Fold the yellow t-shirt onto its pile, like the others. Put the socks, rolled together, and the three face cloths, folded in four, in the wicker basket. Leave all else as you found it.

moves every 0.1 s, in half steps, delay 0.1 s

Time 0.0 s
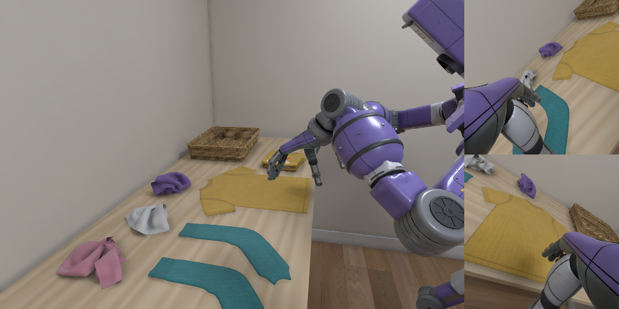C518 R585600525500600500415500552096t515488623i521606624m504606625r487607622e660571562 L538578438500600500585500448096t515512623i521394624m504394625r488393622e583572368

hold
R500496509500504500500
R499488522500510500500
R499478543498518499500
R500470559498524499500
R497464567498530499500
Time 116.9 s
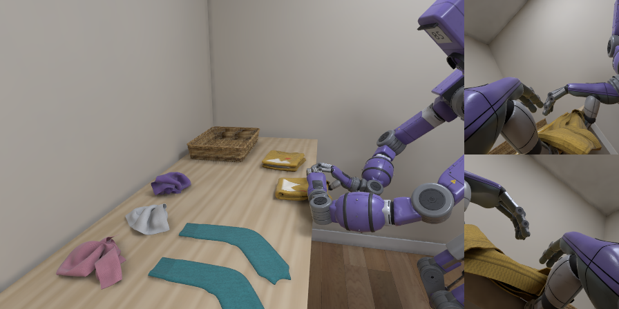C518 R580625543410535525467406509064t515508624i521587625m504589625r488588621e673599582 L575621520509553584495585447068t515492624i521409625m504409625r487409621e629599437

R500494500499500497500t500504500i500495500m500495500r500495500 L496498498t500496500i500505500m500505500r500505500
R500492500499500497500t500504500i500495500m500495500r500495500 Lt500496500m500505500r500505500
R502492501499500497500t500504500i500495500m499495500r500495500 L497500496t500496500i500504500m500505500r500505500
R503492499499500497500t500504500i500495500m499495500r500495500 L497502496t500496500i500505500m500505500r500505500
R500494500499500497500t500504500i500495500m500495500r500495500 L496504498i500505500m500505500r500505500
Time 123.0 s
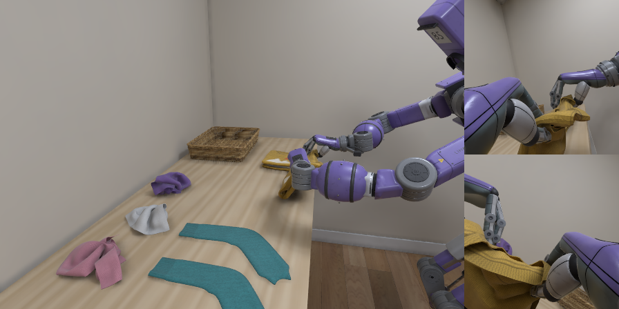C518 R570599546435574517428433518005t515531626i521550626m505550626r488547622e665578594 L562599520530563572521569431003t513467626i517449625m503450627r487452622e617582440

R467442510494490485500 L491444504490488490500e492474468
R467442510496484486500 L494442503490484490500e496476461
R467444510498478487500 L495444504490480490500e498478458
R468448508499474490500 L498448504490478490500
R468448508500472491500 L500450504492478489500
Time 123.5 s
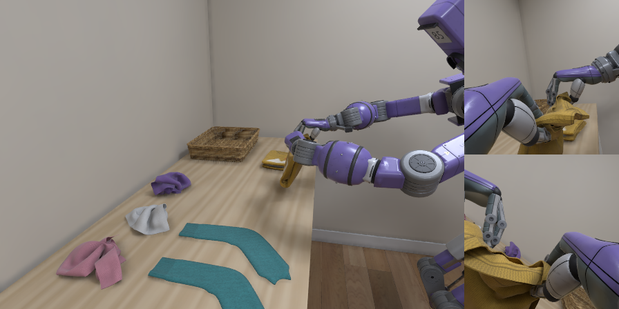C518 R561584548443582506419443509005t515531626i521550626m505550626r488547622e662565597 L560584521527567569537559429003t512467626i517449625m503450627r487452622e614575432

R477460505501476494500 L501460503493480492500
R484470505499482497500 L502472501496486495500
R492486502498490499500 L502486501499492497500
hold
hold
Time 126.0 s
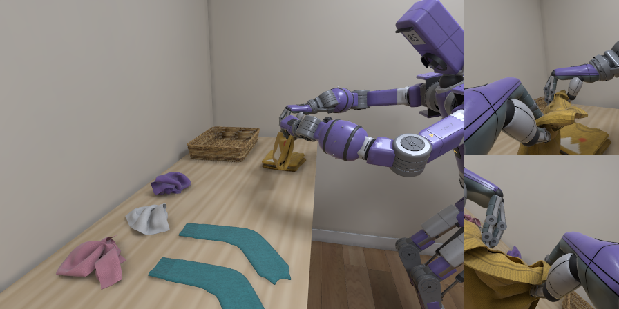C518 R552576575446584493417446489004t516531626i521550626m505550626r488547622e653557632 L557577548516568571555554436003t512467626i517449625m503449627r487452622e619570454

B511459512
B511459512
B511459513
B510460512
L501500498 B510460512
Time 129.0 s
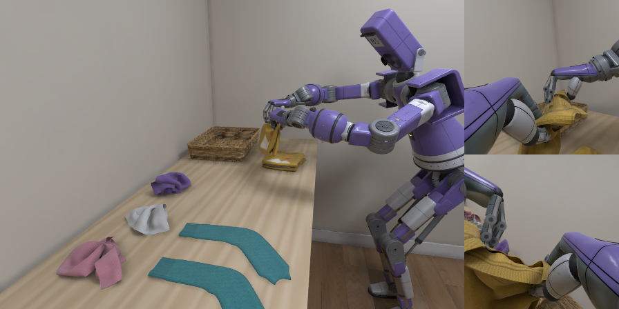C518 R540576616448584483420446474004t516531626i521550626m505550626r488547622e633556689 L550577591503569572566553447003t512467626i517449625m503449627r487452622e624570505

R493498487500472500500 L525500500500474500500
R495498488500472500500 L525500500498474499500
R495498488500476500500 L522498501500476500500
R495500488500478500500 L520500502500480500500
R496502486500478500500 L522500505501482498500
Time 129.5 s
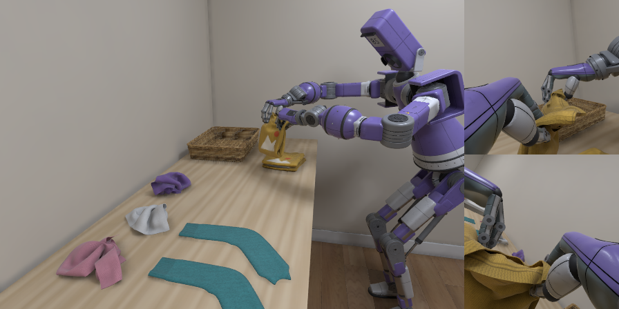C518 R539576613453584472428446457004t517531626i521550626m505550626r488547622e632551689 L555577591487569571576553462003t512467626i517449625m503449627r487452622e630563494

R498500487500476500500 L523500508499478497500
R498498487500474500500e489462487 L522500510500474500500
R495498488500474500500e490500485 L519500508500472500500
R497500485500474500500 L518498510500472500500
R500502484500472500500 L518498512500472500500
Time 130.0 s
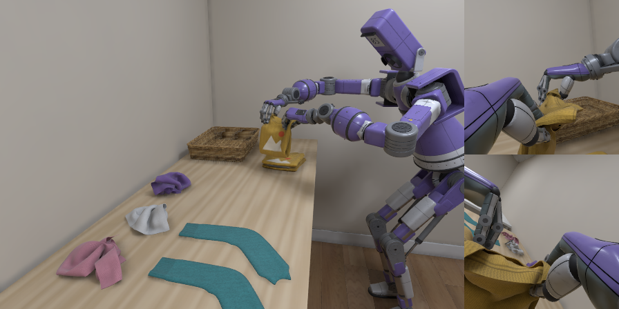C518 R538576609461584463439446442004t517531626i521550626m505550626r488547622e630545686 L561577593473570566583552478003t511467626i517449625m503449627r487452622e633569493

R501500485500476500500 L517500511502474501500
R502500488500480500500 L513500509502480501500
R502500492500486500500 L508500507500486500500
R499500497
hold
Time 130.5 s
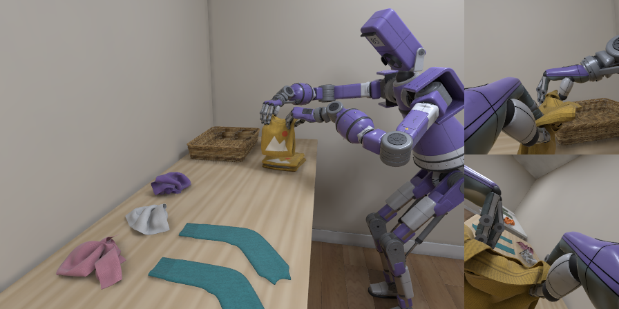C518 R538576606468584456450446432004t517531626i521550626m505549626r488547622e628554682 L563576595462569561585552494003t511467626i517449625m503449627r487452622e634579499

L502500501
hold
hold
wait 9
R503502506499498502500 L503500506498498504500
R508504514496498503500 L508502514497498505500
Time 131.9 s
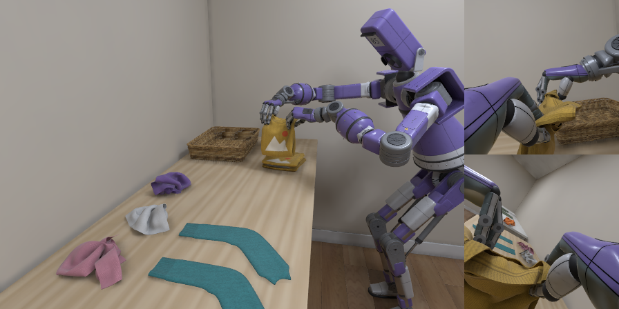C518 R538576606468584456450446432004t517531626i521550626m505549626r488547622e627555681 L564577596462569561585552494003t511467626i517449625m503449627r487452622e634580499

R512508525493498505500 L512508525494496506500
R515512531492496507500 L516510529493496505500
R515516531492496507500 L517512532492496507500
R515518531491496504500 L517516532492496507500
R513520530491496504500 L513520530492496507500
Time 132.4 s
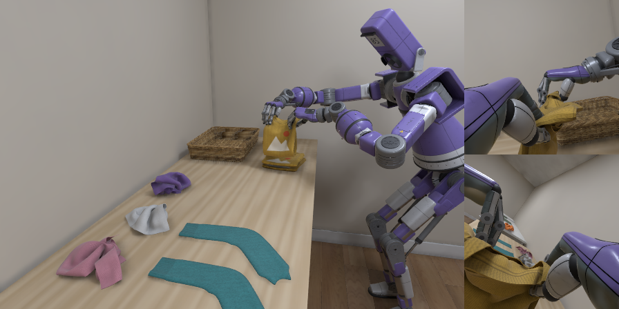C518 R541578612465580451455440434004t517531626i521550626m505549626r488547622e632561686 L566578601456570556582557493003t511467626i517449625m503449627r487452622e632584505

R511522529492498507500 L512520527492496507500
R511526526492498507500 L511522526493498505500
R510524524493498505500e518528510 L511524526493498505500
R510528524494498503500e519526508 L510528524493498505500
R510528524494498503500e518526505 L510528524493498505500
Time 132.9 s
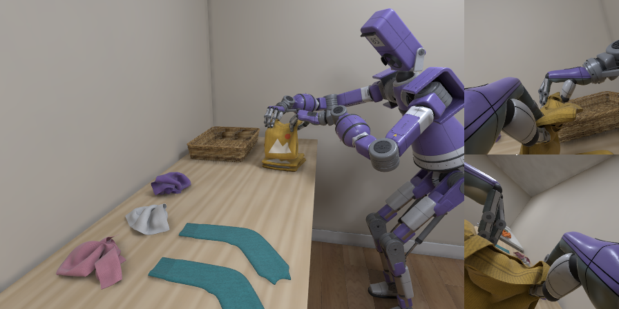C518 R544584619463574445459433438004t517531626i521551626m505549626r488547622e638570689 L569584608451572550579560491003t511467626i517449625m503449627r487452622e631590513

R510528524494498503500 L510526524495498504500
R508528523494498503500 L510528524496498503500
R508528523 L510528524496498503500
R509528521496498503500 L510526524495498504500e503514520
R508528523496498503500 L510528524
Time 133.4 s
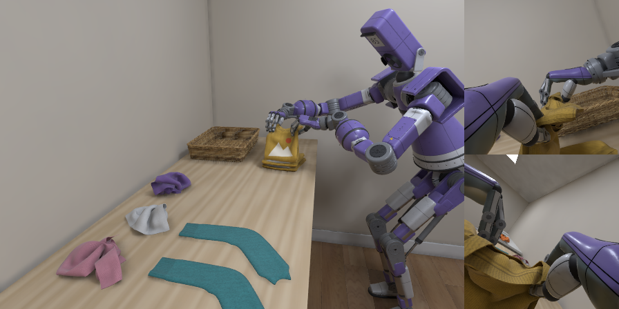C518 R547591625461570440462429441004t518531626i521551626m505550626r488547622e642577690 L572591614448572545577563490003t511467626i517449625m503449627r487452622e633595519

R509526521 L509526521498498504500
R507524517 L508522518
R505518512499500502500 L505516512
R502508505 L502508505
hold
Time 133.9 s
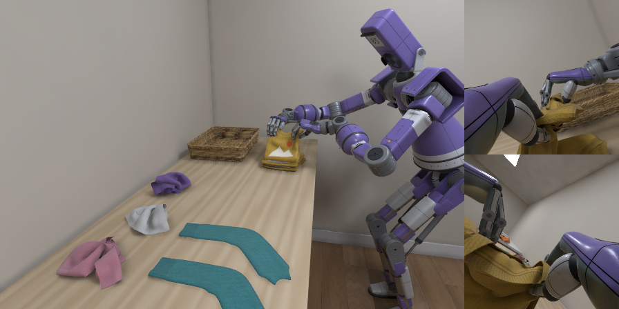C518 R549597630461568439463427442004t518531626i521551626m505550626r488547622e645581690 L574597619445572544576564490003t511467626i517449625m503449627r487452622e634598524

L502500501499500502500
hold
L500500500
hold
hold
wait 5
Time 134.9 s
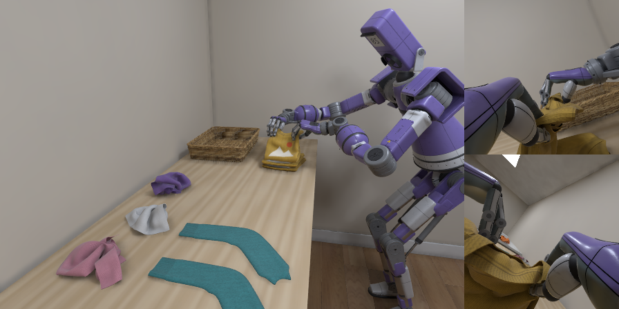C518 R549598630461568438464427442004t518531626i521551626m505550626r488547622e645581690 L574598619445571543575565489003t511467626i517449625m503449627r487452622e634599524

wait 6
R503504504 L503504504
R502510508497500501500 L503510506499500502500
R505518512496500503500 L505518512496500503500
R507522513496500503500 L506522515496500503500
R506524515495500502500 L506524515496500503500
R504526514494500503500 L507526513498500504500
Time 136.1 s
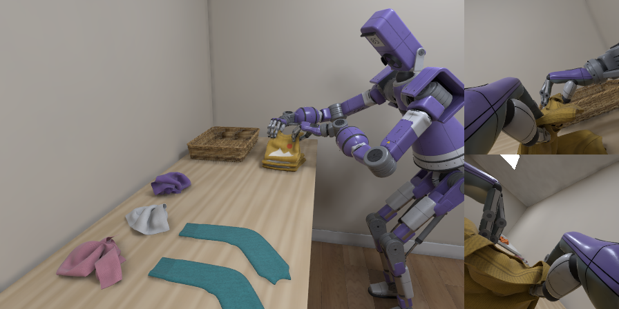C518 R550601632460567437464425444004t518531626i521551626m505550626r488547622e647584690 L575601621444571542575566488003t512467626i517449625m503449627r487452622e635600526

R505528512 L505526512497500505500e504508509
R505528512496500503500 L505528512495500504500
R503526511496500503500 L503526511495498504500
R504528509496500503500 L504528509497498505500
R504528509496500503500 L504528509497500505500
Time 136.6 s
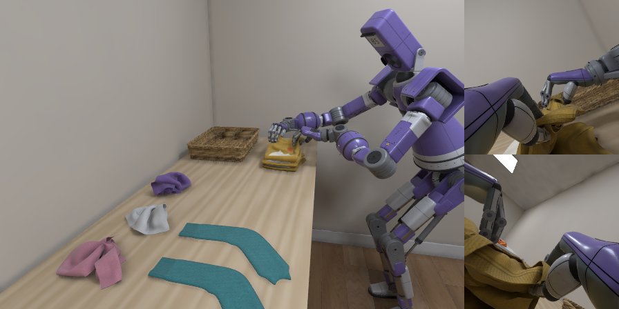C518 R551607635458563434466422447004t518531626i521551626m505550626r488547622e648588687 L576608625441571539572568486003t512467626i517449625m503449627r487452622e637603529

R503528506496500503500e501522478 L505528507497500505500
R501528507496500503500e500522475 L503528506498500504500
R503530506496500503500e498518478 L503528506498500504500
R502524505e497512485 L503522506498500504500
R501516503e499508490 L503516504500500504500
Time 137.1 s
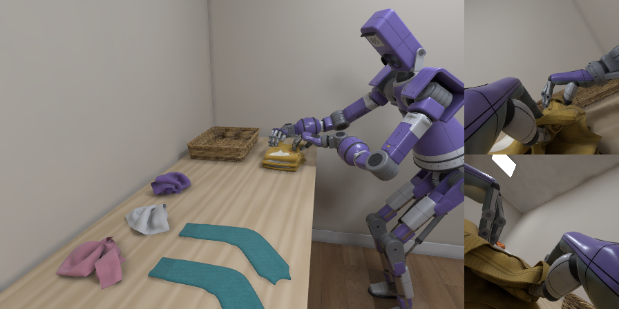C518 R552615637457560432468420450004t518531626i521551626m505550626r488547622e649593683 L577615626438569538569570485003t512467626i517449626m503449627r487452622e640606531

R500510500500500500500e498504495
Re498500499
hold
hold
hold
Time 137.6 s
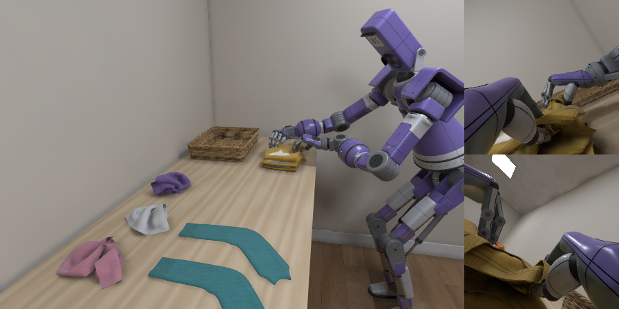C518 R552616637457559432469419450004t518532626i521551626m505550626r488547622e648594681 L577617627437568537568572484003t512467626i517449625m503449627r487452622e641607531

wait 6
Ri499504501m500504500r501504500
hold
Ri499504501m500504500r501504500
Ri500504501m500504500r501504500
Rt501521491i500504501m500504500r500504500
Ri500504501m500504500r500504500
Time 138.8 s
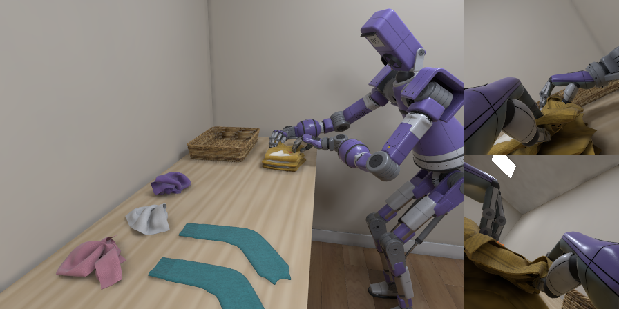C518 R552617637457559432468419450005t517544623i520565629m505562628r489553621e649594681 L577617627437568537568572484003t512467626i517449626m503449627r487452622e641607531

Ri500504500m500504499r500504500
Ri500504500m500504499r500504500
Ri500504500m500504499r500504500
Ri500504500m500504499r500505500
Ri500504500m500504499r500505500
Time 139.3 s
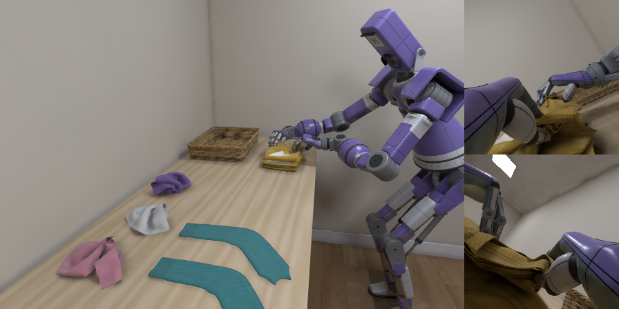C518 R552617637457559432469419450007t517551620i520574629m505572628r489559621e648594681 L577617627437568537568572484003t512467626i517449626m503449627r487452622e641607531

Ri500504500m500504499r500506501
Ri500504500m500504499r499506501
Ri500504500m500504499r499506501 Li502512495m501507496r500499500
Ri500504500m499505499r499506500 Li501496501m501495500r501496500
Ri500504500m499505499r500506500 Li501496501r501496500
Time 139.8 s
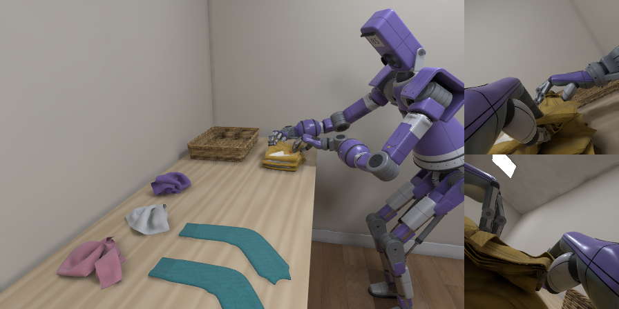C518 R552617637457559432469419450009t517556618i521582629m505579626r488568622e648594681 L577617627437568537568572484003t512467626i518449626m503448627r487451622e641607531

Ri500504500m500506499r500506500 Li501496501m501495500r501496500
Ri500504499m500505499r500507500 Li502496501m500496500r501496500
Ri500504500r500507500 Li501496501m500496500r501496500
Rr500507500 Li501496500m500496499r501496500
Ri500504499r500507500 Li500496500m500496499r501496500
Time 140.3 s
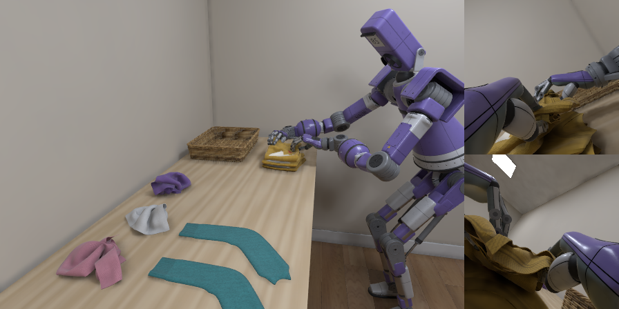C518 R552617637457559432468419450013t518559616i521588629m504587625r488579622e648594681 L577617627437568537568572484004t515452622i520432629m504434629r489442623e641607531

Ri500504499r499506499 Li500496500m500496499r500496499
Ri500504499r499506499 Li500496500m500496499r500496499
Ri501504499 Li500496500m500496499r500496499
Ri501504499r500502500 Li500496500m500496499r500495500
Ri500504499 Li500496500m500496499r500494500
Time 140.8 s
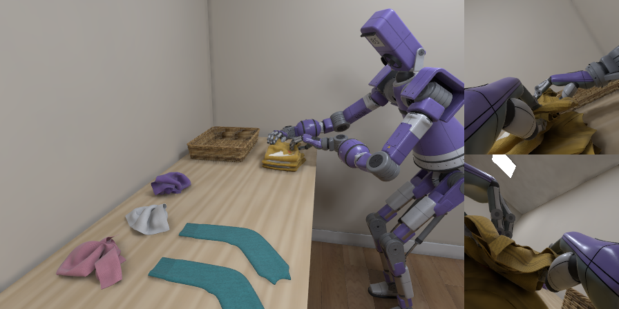C518 R552617637457559432468419450015t518560615i521594627m504587625r487587621e648594681 L577617627437568537568572484006t516447620i520427629m504427628r489435622e641607531

Li500496500m500496498r499494500
Li500496500m500496499r499493500
Li500496500m500495499r499493500
Li500496500m500494499r500493500
R502500505 L503500499i500496500m500494500r500493500
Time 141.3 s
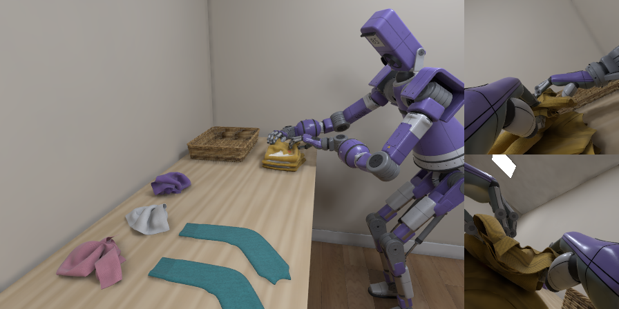C518 R552617637457559432468419450016t518560615i521597626m504587625r487588622e648594681 L577617627437568537568572484008t517442617i520419629m504419626r488424622e641607531

R505498512 L505500498i500496499m500495499r500493500
R509498521 L512500495i500496500m500497500r500493500
R512496527 L517500493i500496500r500494499
R516496534 L520500493i500496500
R516496534 L520500493i500496499
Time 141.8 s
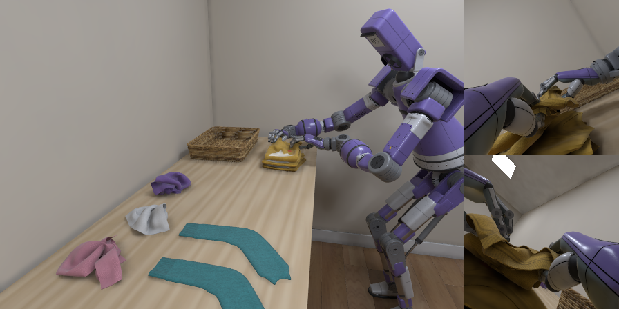C518 R554616642457559432468419450016t518560615i521597626m504587625r487588622e650594683 L580617626437568538568572485011t517440616i521413629m504413625r488414622e643607530

R515498535 L520500493i500496499
R513498535 L518498492i500496499e503500490
R515498535 L518500492i501496499e502500492
R513498535 L520498493i501496499
R516500534 L522498494i500496499
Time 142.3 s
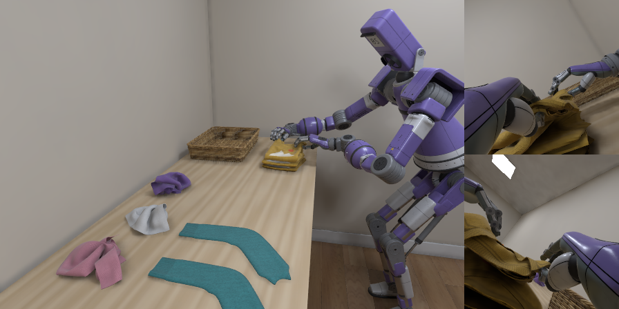C518 R558616651457559432468419450016t518561615i521597626m504587625r487588622e653593688 L585617624437568537568572484013t517439615i521407627m504413626r488413621e644608527

R517500535 L524498490i500496499
R518494530 L524494490i500498499
R516484529 L524486490
R514478524 L522480489i500501500
R514474521 L520476488i500502500
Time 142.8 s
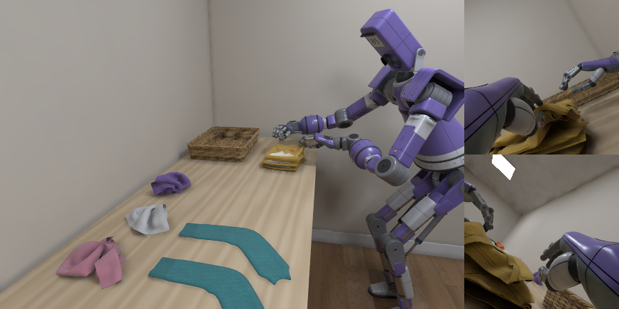C518 R562613659457559432468419450016t518561615i521597626m504587625r487588622e657592691 L591614621437568538568572484015t517439615i521404626m504413626r488413621e647609525

R510474515 L516476491i500503500e497494494
R508476511 L513480493
R504486505 L507486495i500502500
Li500503500
R500500500
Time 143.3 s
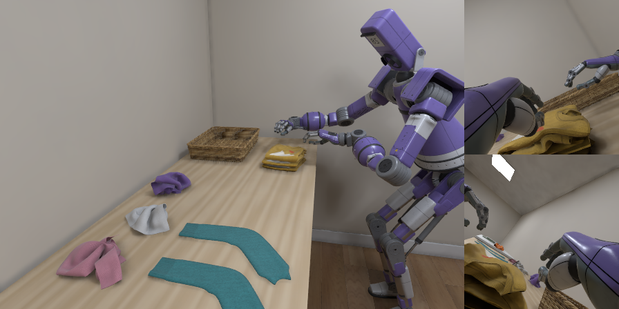C518 R564608662457559432468419450016t518561615i521597626m504587625r487588622e660590695 L594609619437568537568572484013t517438615i521407626m504413626r488413621e647609523

Li500503500
Li500502500
Li500502500
Li500502500
L502500501
hold
L502500501i500501500
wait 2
R502492501505502496500t498478507i500484500m500492500r500492500 L498494499497502496500t498520507i500512499m500511499r500511500
R504484502511506492500t497455509i500485499 L496486495492504493500t498544510i500508500m500507500r500507500
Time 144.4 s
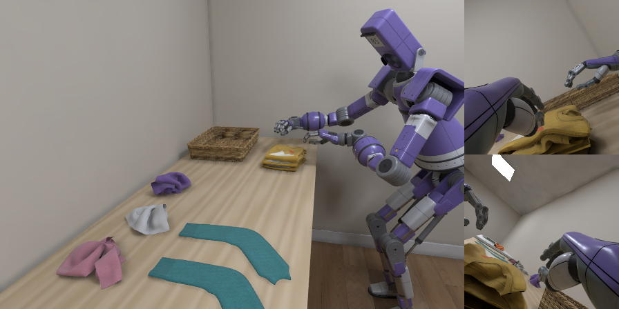C518 R564608662457559432468419450016t518561615i521597626m504587625r487588622e660590695 L595609620437568537568572484010t517438615i521413626m504413626r488413621e647609523

R505474503518510487500i500487499m500494500r500494500 L491478491490508490500m500505500
R506470501525514484500t499473503i500495499 L487472486487512486500t499529503
R507468499527516480500 L485470482485512482500
R508466498527516480500 L481466480483514481500
R508468498525516479500 L480468478483514481500e449442477
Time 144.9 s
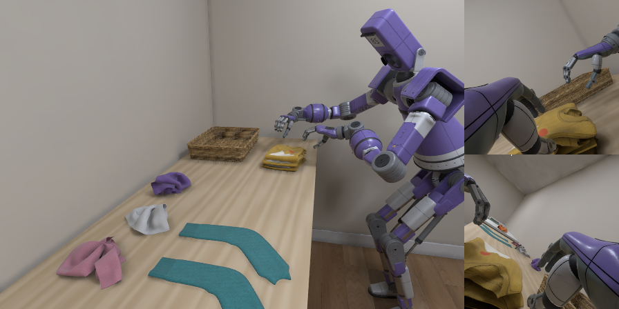C518 R565603663459575448454434441049t515516625i521580625m504579625r487580622e666582704 L592604617447577535573562473048t515484625i521421626m504421625r488420621e640602520

R508470498523516478500 L478468477483514481500
R508472498521516478500 L476468473482512479500
R506472497522518476500 L472468471480512478500
R507476495522518476500 L472470469480512478500
R507476495521518475500 L468470467478514477500
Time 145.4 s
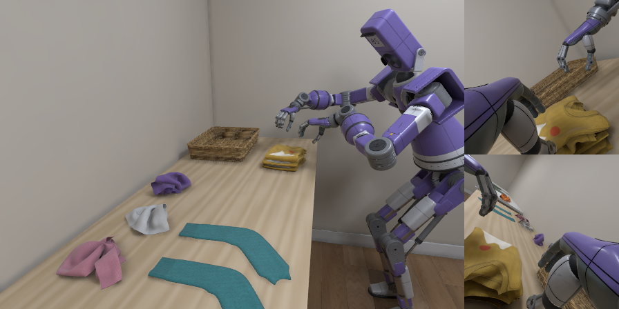C518 R568596663470591471434458437050t515515625i521579625m504579625r487580622e667566711 L587597610466590526578543455049t515485625i521421626m504421625r488420621e628587514

R507478495521518475500 L463470464477514476500
R506480494519518474500 L459472462478512474500
R507482492519518474500 L459474459478512474500
R507482492518518476500 L460474460478512477500
R506486494513516480500 L466478466481510480500
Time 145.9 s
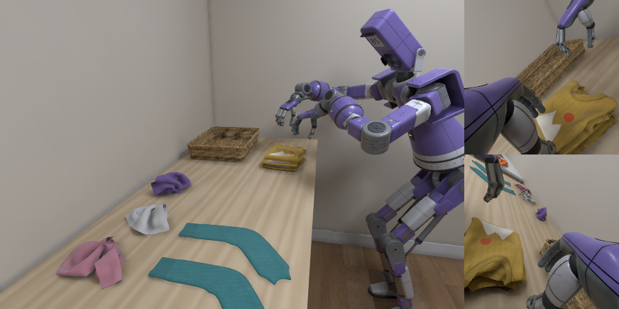C518 R570591663489599492418486444050t515515625i521579625m504579625r487580622e661559710 L578590600488599510578515440049t515485625i521421626m504421625r488420621e621571511

R503492495509510484500 L477484476487506486500
R502496496505506491500 L487492486493504492500
hold
hold
hold
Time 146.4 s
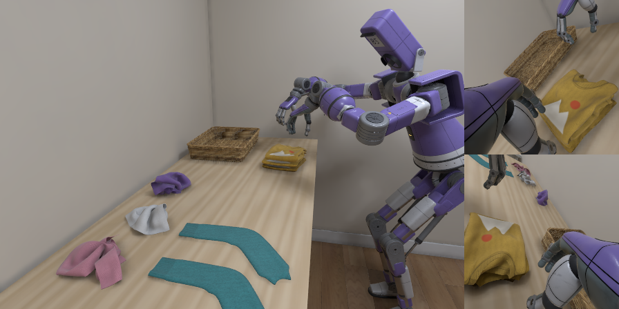C518 R572589662500600500413500452050t515515625i521579625m504579625r487580622e656558708 L573586594500600500575500434049t515485625i521421626m504421625r488420621e618564513

hold
B500501500
B501503500
R500500500 L500500500 B501505499
B502507499
B502509499
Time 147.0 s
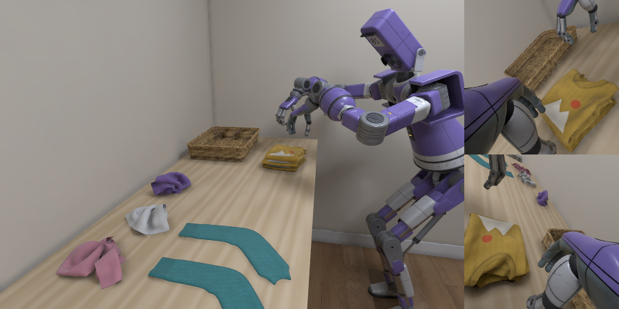C518 R571589661500600500413500451050t515515625i521579625m504579625r487580622e656558707 L573586593500600500576500434049t515485625i521421626m504421625r488420621e618564512

B502511499
B502512498
B503513498
B504515498
B504517498
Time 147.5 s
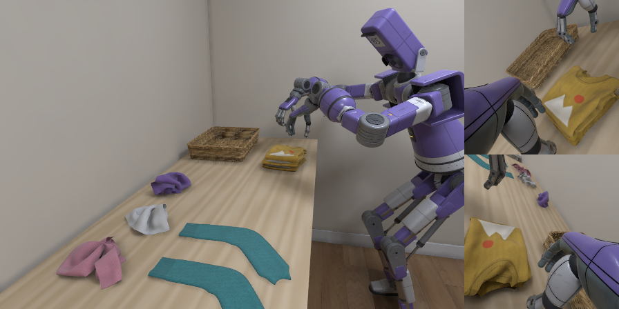C518 R570589656500600500412500452050t515515625i521579625m504579625r487580622e655558702 L572586588500600500575500434049t515485625i521421626m504421625r488420621e616564507

B504519498
B504520498
B505522497
B505523497
B506525497
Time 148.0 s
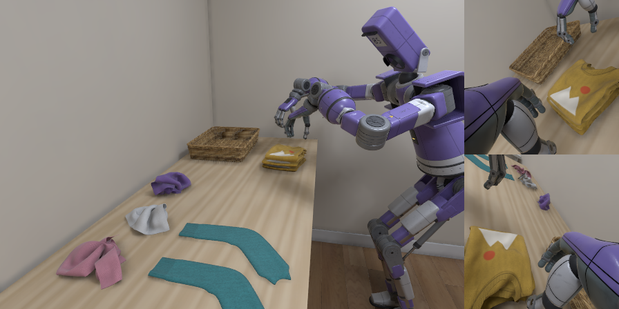C518 R568589647500600500412500453050t515515625i521579625m504579625r487580622e652558693 L569586580500600500575500433049t515485625i521421626m504421625r488420621e612564498

B506526497
B506528497
B506529496
B507531496
B507532496
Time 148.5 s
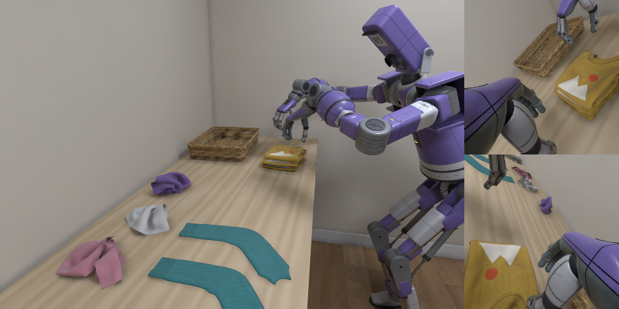C518 R564589635500600500411500454050t515515625i521579625m504579625r487580622e650558680 L564586568500600500574500433049t515485625i521421626m504421625r488420621e607564485

B507533496
B507534496
B508534496
B508536496
B508536496
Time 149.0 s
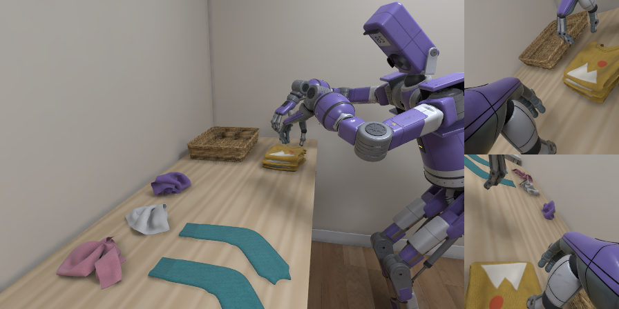C518 R560589621500600500411500455050t515515625i521579625m504579625r487580622e646558663 L559586553500600500573500432049t515485625i521421626m504421625r488420621e600564469

B508537495
B509538495
B509539495
B509540495
B509540495
